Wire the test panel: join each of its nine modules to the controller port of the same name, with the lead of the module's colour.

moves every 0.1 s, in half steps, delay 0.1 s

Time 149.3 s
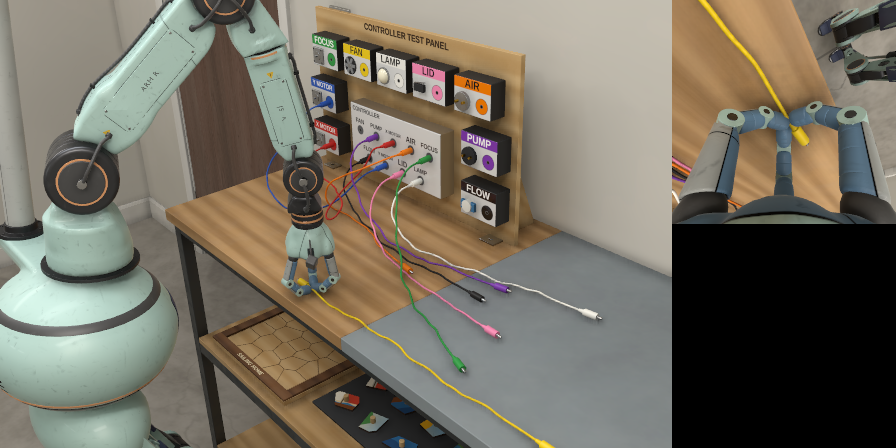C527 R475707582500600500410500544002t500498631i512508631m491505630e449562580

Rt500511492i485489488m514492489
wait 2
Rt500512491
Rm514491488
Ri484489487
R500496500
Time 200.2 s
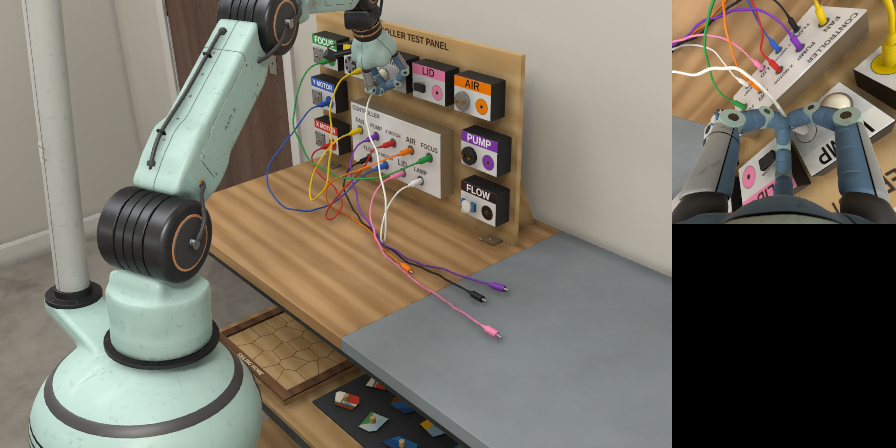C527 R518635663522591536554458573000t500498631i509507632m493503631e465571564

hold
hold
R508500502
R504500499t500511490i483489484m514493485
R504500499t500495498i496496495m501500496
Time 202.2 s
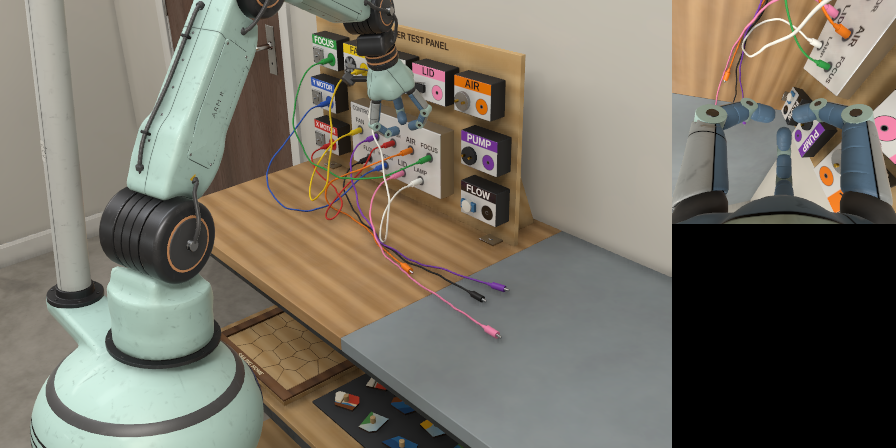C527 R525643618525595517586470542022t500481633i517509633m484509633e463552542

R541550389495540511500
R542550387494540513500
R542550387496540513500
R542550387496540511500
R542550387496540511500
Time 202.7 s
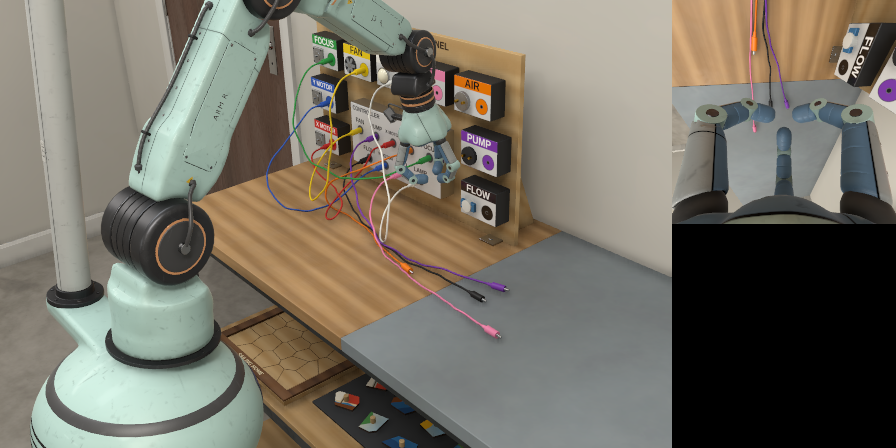C527 R535656590518598506597481512022t500481633i517509633m484509633e469551534

R543550388498540512500
R543550388500540513500
R542550387501540511500
R541550389501538511500
R537552396501536511500
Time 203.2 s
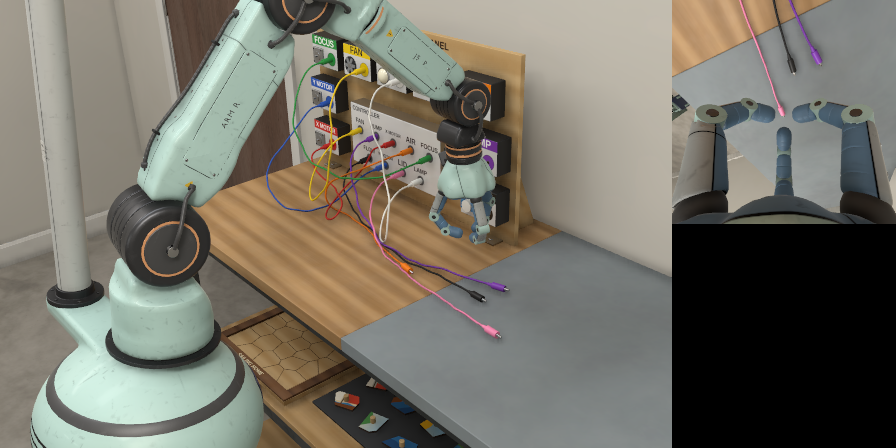C527 R546670558507600500596493474022t500481633i517509633m484509633e481555527

R528550423500526506500
R516542455499516504500
R506524481
hold
R500500500
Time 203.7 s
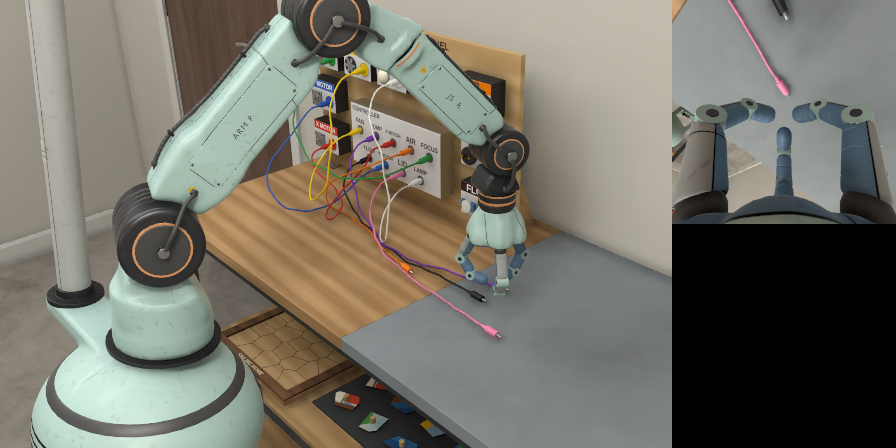C527 R553683537500600500587500451022t500481633i517509633m484509633e491561521

hold
R499504502
R496522507
R490544512502498501500
R483568516
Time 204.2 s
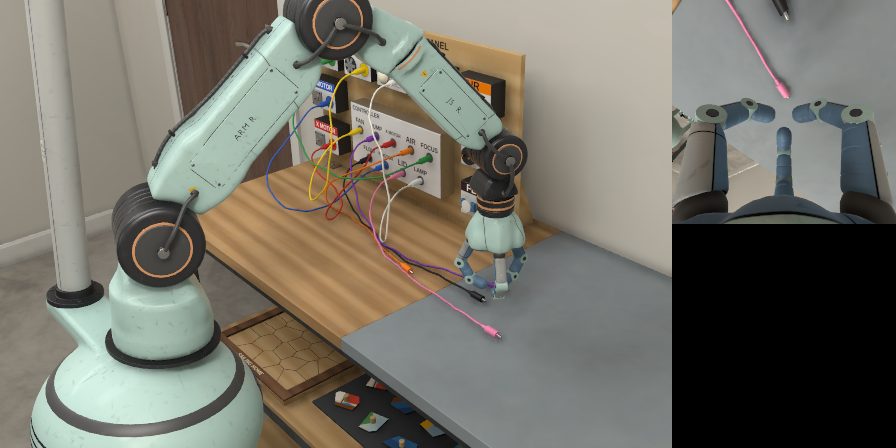C527 R553686538500600500587500451022t500481633i517509633m484509633e492562522

R479582519500498500500
R488574513
R496560505500498500500
R500542500
R500526500
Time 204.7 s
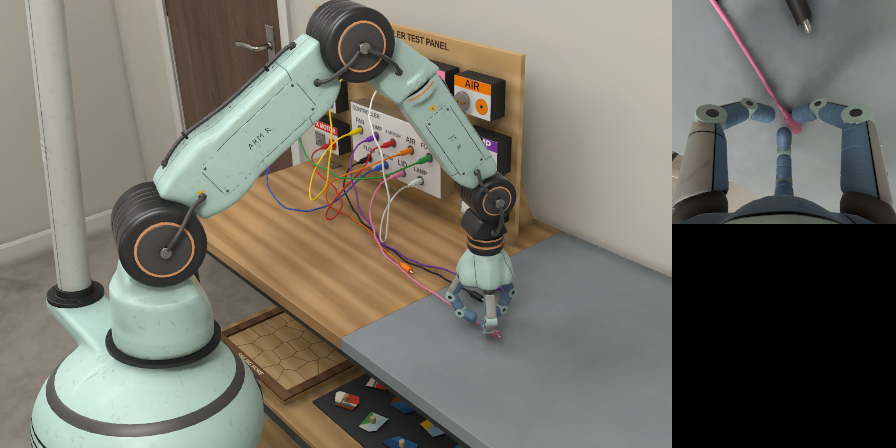C527 R549705541499600500588500453022t500481633i517509633m484509633e499572526

R500514500
R500508500
hold
hold
Rt500505500i495498500m504498500
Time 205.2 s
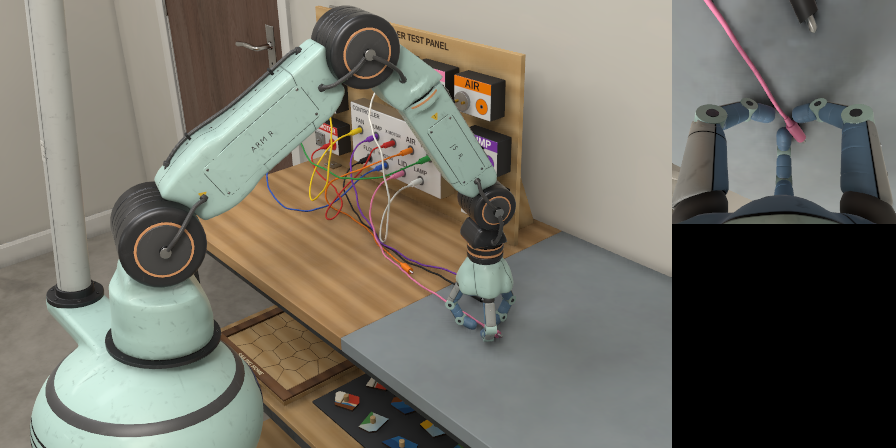C527 R550707541500600500588500453022t500481633i517509633m484509633e500574527

hold
Rm504498500
Rt500504500i496497500m504497500
Rt500504500i501500500m499500500
Rt500504500i500501500m499501500
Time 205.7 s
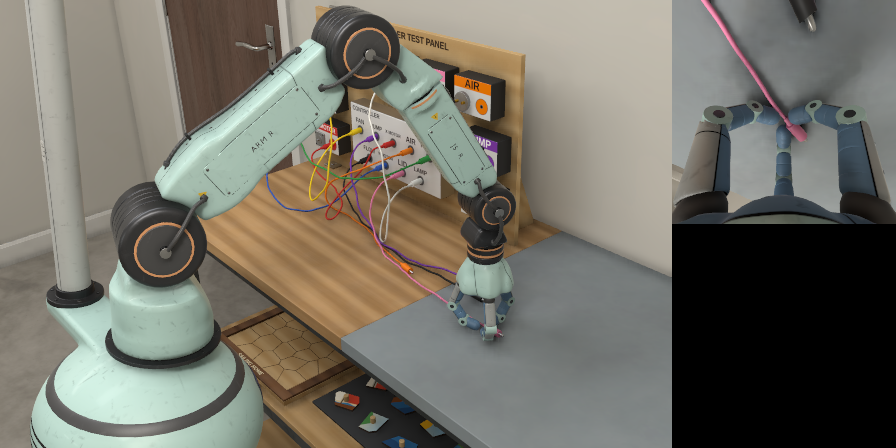C527 R550707541500600500588500453012t500487633i513507633m487507633e500574527

Rt500505500
Rt500505500
Rt500505500
Rt500505500
Rt500505500
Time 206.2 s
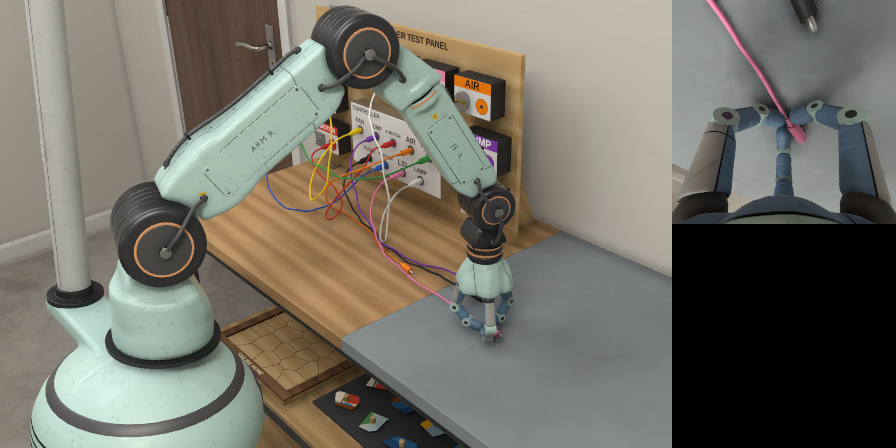C527 R549707541500600500588500453009t500493633i513508633m486508633e500574527

Rt500505500i500499500
Rt500503497i496496497m505498497
Rt500510491i486490489m515492489
Rt500516485i478486480m522487481
Rt500516486i478486480m519489483
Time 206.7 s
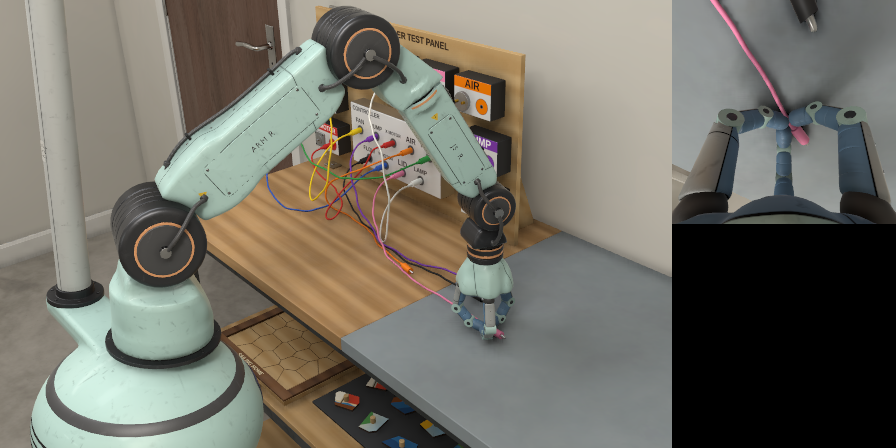C527 R550708541500600500588500453001t500498631i511508631m491505629e500575527

Rt500512491i484488486m514492489
Ri485488487m513492489
hold
Ri484488487
hold
R500492500
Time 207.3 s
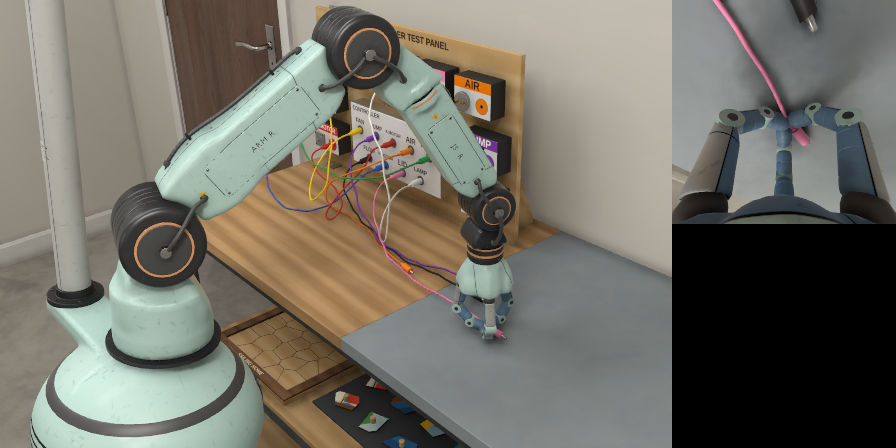C527 R550707541500600500588500453000t500498631i510508631m492505630e500575527

R500476500
R497454510500496500500
R491434529499486497500
R484422552497472495500
R478424571495462494500
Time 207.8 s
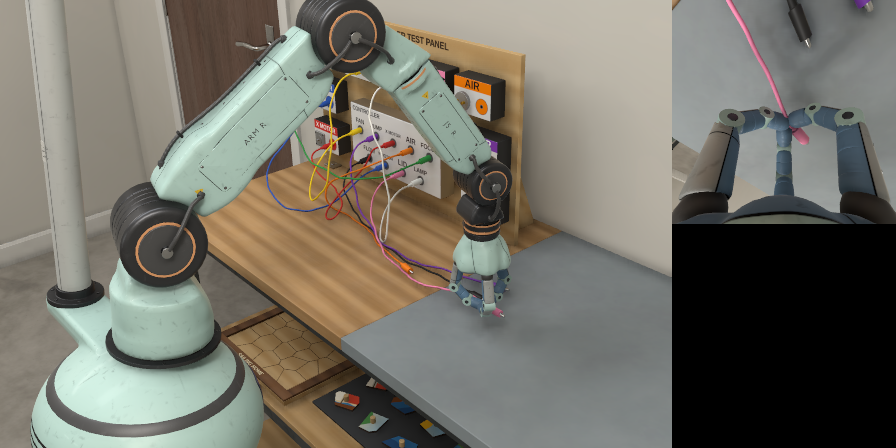C527 R549698544501600500590499457000t500498631i510508631m492505630e495568527

R476428585494456494500
R475430593494450494500
R472432596494448492500
R472432596497448491500
R472432596499450491500t500513489i482487484m516491486
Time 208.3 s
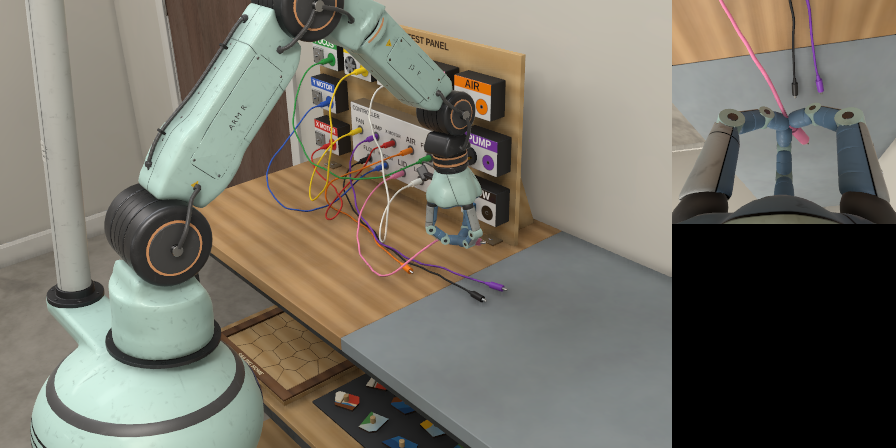C527 R542676569510599497599490504000t500498631i510508631m492505630e481559534

R473434594498450493500t500513490m515491487
R475432595499448491500t500514489m516491486
R473434594499448489500t500515487i480486481m518489483
R473432594501448490500t500517485i478484478m520488480
R473434594502450492500t500515487i480485481m518489483
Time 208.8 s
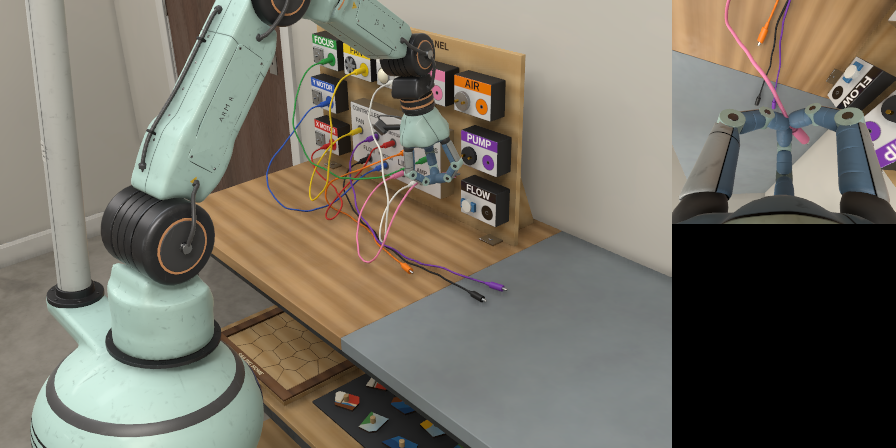C527 R536659593519598501587483546000t500499631i510509631m492505630e470554539

R475434595502450492500t500516487i479485480m519489482
R475436593503450490500t500514489i481486483m517490485
R480442590505452491500t500512491i484488486m514491488
R490450585504458493500t500513490i483487485m515491487
R506470567502470494500
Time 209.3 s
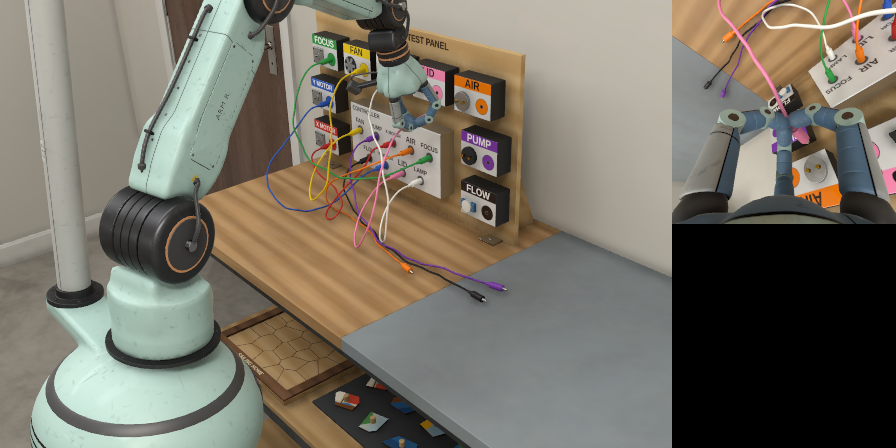C527 R529640622524596514551475582000t500499631i509509632m492505631e465555545

R519490546
R522502524502496501500t500514489i481486483m516490485
R512504508t500512490i483487485m514491487
hold
hold
